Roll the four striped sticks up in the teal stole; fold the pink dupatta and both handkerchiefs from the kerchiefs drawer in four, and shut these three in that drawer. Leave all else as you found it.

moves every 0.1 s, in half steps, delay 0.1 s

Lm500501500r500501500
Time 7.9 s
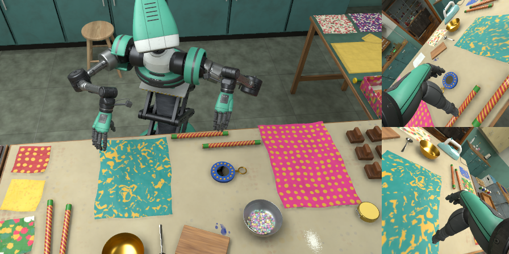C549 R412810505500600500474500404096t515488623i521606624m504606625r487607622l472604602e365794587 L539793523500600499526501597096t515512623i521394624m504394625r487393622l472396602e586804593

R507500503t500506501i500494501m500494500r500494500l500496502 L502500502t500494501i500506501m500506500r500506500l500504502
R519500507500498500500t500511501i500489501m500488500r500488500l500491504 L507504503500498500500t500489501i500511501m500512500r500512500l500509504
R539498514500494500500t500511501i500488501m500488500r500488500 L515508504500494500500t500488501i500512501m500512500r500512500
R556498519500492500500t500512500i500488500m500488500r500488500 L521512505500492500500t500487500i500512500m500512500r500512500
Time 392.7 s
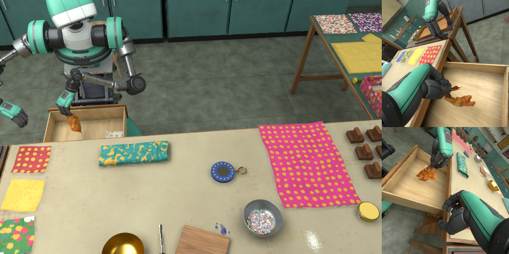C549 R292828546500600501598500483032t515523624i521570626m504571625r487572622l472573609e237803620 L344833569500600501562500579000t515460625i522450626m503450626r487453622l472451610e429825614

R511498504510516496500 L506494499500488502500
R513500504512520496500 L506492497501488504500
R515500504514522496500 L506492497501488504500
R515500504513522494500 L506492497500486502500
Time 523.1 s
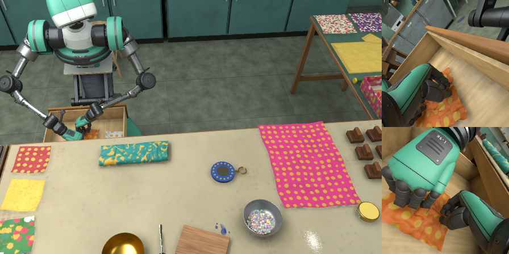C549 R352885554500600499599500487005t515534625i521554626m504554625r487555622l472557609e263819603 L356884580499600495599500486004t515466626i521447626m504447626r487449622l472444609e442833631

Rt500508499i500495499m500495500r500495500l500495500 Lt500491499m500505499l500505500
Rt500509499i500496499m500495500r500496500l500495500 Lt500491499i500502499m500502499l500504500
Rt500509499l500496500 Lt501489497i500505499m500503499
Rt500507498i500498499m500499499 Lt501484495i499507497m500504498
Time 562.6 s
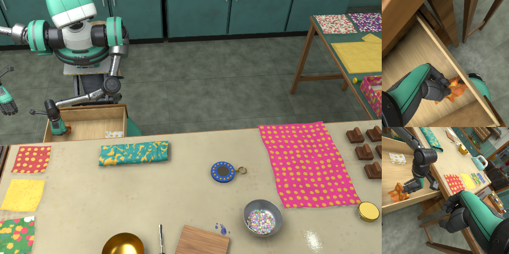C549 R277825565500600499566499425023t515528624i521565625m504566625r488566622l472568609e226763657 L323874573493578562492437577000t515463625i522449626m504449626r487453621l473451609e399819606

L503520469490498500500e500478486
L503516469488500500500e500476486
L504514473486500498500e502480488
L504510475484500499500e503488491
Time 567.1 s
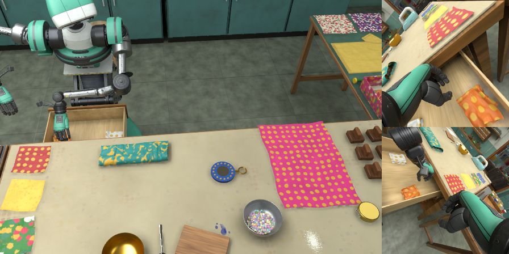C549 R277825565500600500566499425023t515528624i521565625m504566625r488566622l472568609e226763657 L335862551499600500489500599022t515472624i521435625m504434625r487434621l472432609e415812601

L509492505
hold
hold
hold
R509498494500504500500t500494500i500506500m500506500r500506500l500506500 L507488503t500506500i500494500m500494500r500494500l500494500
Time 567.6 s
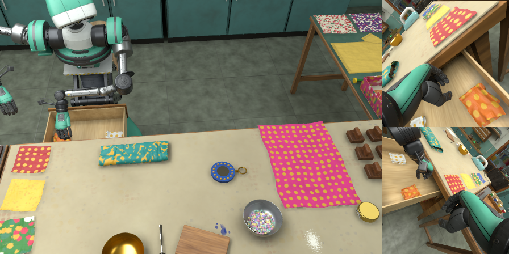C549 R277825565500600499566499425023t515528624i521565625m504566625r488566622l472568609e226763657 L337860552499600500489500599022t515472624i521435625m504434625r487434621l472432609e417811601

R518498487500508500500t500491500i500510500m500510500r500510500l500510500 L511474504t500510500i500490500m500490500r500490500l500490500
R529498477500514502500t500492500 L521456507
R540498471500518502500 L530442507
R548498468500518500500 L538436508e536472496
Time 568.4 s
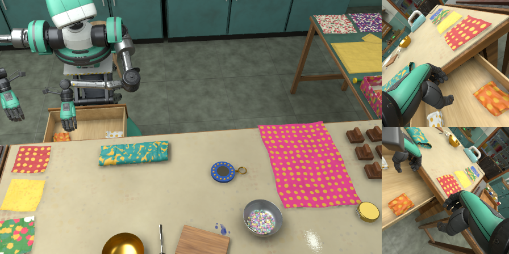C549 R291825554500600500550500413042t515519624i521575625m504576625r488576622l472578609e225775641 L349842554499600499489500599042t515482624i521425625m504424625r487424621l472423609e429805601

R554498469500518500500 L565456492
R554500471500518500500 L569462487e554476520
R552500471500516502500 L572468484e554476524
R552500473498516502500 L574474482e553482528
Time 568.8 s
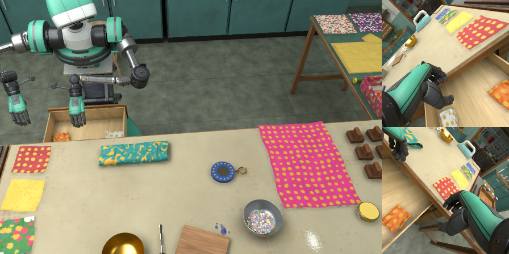C549 R302825548500600500538500407042t515519624i521575625m504576625r488576622l472578609e230789626 L363832553499600500489500599042t515482624i521425625m504424625r487424621l472423609e441800604

R555500475498516500500 L574478480e549486531
R555500475500516500500 L573482478e547486531
R555500475500514500500 L575484476
R555502475500514500500 L575488474
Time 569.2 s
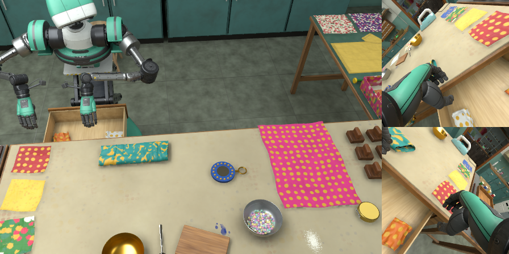C549 R314825541500600500526500403042t515519624i521575625m504576625r488576622l472578609e240798613 L379827548499600500489500599042t515482624i521425625m504424625r487424621l472423609e452797611

R555500477498514500500 L573488472
R553500479498512500500 L571494473
R550500482500512500500 L564494472
R540500486500510500500 L549496478
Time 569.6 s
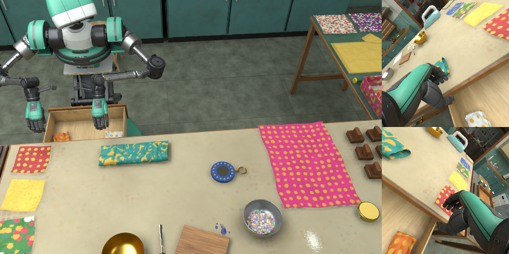C549 R325825536500600500516500401042t515519624i521575625m504576625r488576622l472578609e251803602 L395825542499600500489500599042t515482624i521425625m504424625r487424621l472423609e460795617

R527500490 L534498484
R512500496498502500500 L517500491
hold
R500500502500500500500
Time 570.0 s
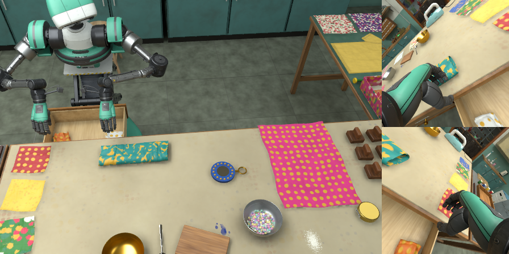C549 R332825534500600500511500401042t515519624i521575625m504576625r488576622l472578609e258804597 L403824538499600500489500599042t515482624i521425625m504424625r487424621l472423609e462794620

R500500500
hold
B500501500
B500505500
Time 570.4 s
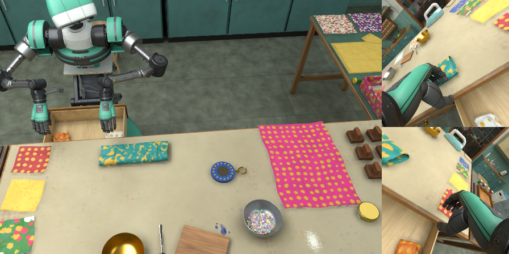C549 R332825534500600500511500401042t515519624i521575625m504576625r488576622l472578609e258804597 L403824538499600500489500599042t515482624i521425625m504424625r487424621l472423609e462794620

B500513500
B500523500
B500532500
B500540500
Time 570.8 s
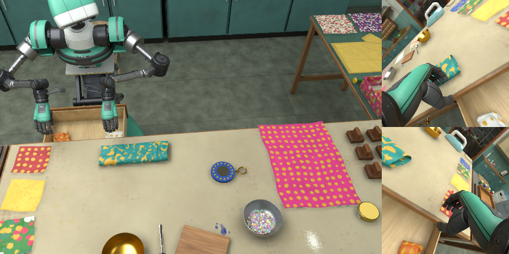C549 R336826534500600500511500401042t515519624i521575625m504576625r488576622l472578609e263804598 L407824539500600500489500599042t515482624i521425625m504424625r487424621l472423609e467794620

B500546500
B500552500
B500556500
B500559500
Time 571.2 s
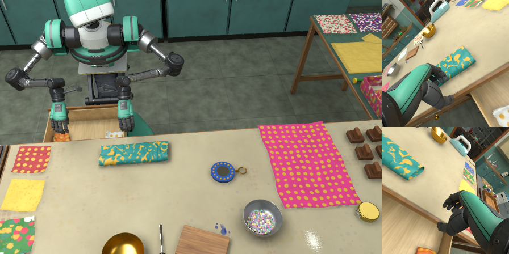C549 R356825536500600500511500401042t515519624i521575625m504576625r488576622l472578609e283804600 L427824541499600500489500599042t515482624i521425625m504424625r487424621l472423609e487794623

B501561500
B501562500
B500561500
B500559500
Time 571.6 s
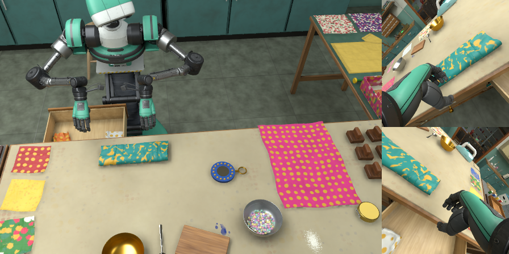C549 R383825539500600500511500401042t515519624i521575625m504576625r488576622l472578609e309804603 L454824544499600500489500599042t515482624i521425625m504424625r487424621l472423609e513794625

B500555500
B500549500
B500542501
B501535501
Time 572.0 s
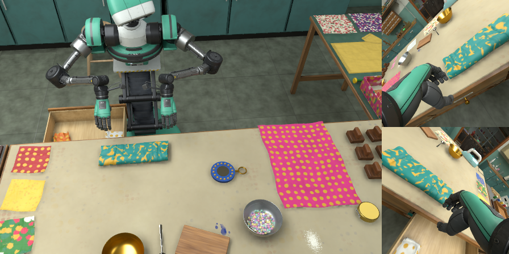C549 R407825542499600500511500401042t515519624i521575625m504576625r488576622l472578609e333804605 L478824546499600500489500599042t515482624i521425625m504424625r487424621l472423609e537794628

B501527500
B500518499
B500509500
B500504500
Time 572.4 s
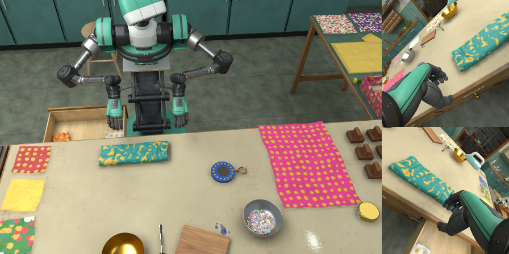C549 R419825543499600500511500401042t515519624i521575625m504576625r488576622l472578609e345804606 L490825547499600500489500599042t515482624i521425625m504424625r487424621l472423609e549794629

B502505500
B504511500
B506518501
B507524500
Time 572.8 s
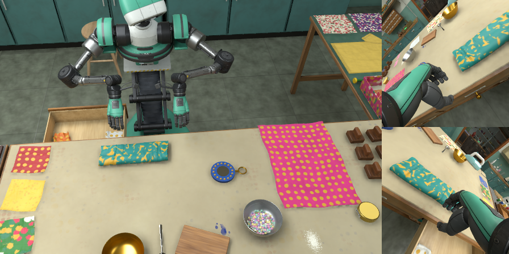C549 R421825543500600500511500401042t515519624i521575625m504576625r488576622l472578609e348804606 L492824547500600500489500599042t515482624i521425625m504424625r487424621l472423609e552794629

B509529500
B511533500
B513537501
B514542500
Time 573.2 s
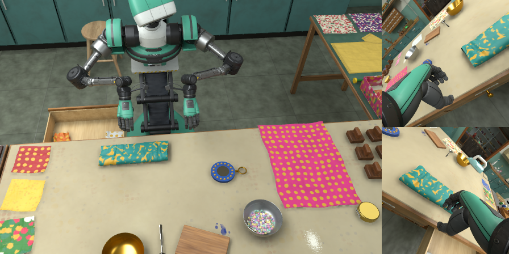C549 R434825540500600500511500401042t515519624i521575625m504576625r488576622l472578609e360804603 L505824545499600500489500599042t515482624i521425625m504424625r487424621l472423609e565794627

B516547500
B517552500
B518555501
B519558501
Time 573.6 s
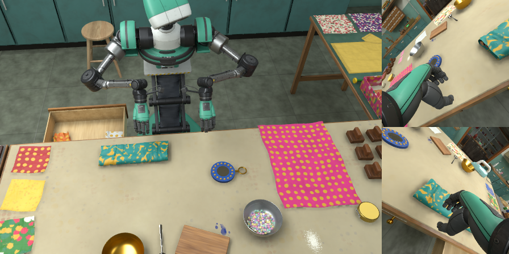C549 R455825536500600500511500401042t515519624i521575625m504576625r488576622l472578609e381804599 L526824540499600500489500599042t515482624i521425625m504424625r487424621l472423609e585794622

B520561501
B521564500
B522566500
B522568501
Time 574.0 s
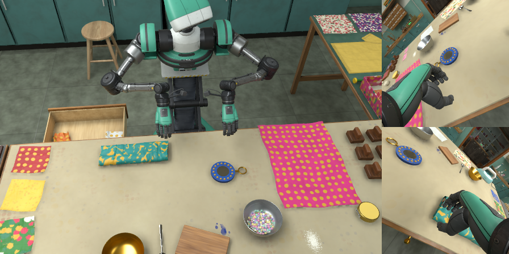C549 R482825530500600500511500401042t515519624i521575625m504576625r488576622l472578609e408804593 L553824535499600500489500599042t515482624i521425625m504424625r487424621l472423609e613794617

B523569501
B523570500
B523570500
B523570501
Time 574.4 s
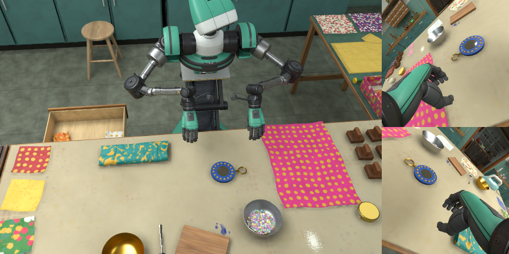C549 R514825524500600500512500401042t515519624i521575625m504576625r488576622l472578609e439804587 L585824529499600500488500599042t515482624i521425625m504424625r487424621l472423609e644794611

B523570501
B523569501
B522567501
B522565501
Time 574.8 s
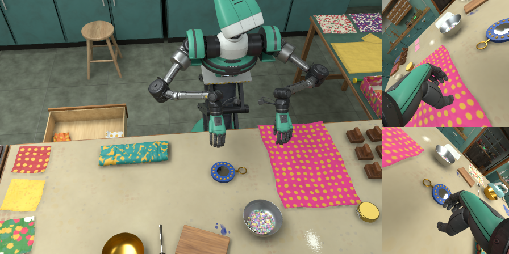C549 R546825518500600500512500401042t515519624i521575625m504576625r488576622l472578609e471804580 L617824523499600500488500599042t515482624i521425625m504424625r487424621l472423609e675794605

B521564500
B520561500
B519558500
B518554501
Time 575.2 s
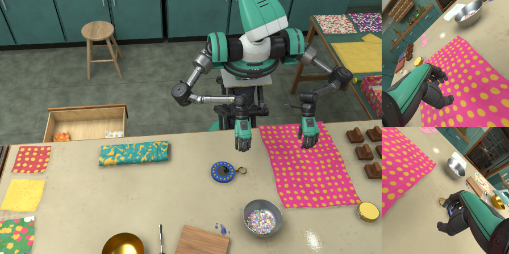C549 R575825512500600500512500401042t515519624i521575625m504576625r488576622l472578609e500804575 L645824517499600500488500599042t515482624i521425625m504424625r487424621l472423609e704794599

B517550501
B515546500
B514542500
B512537500
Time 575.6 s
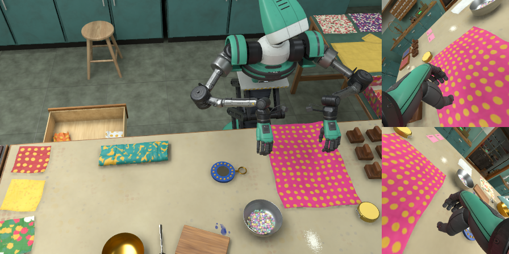C549 R598825507500600500512500401042t515519624i521575625m504576625r488576622l472578609e523804570 L669824512499600500488500599042t515482624i521425625m504424625r487424621l472423609e727794595

B510532501
B509527500
B507522500
B505516500
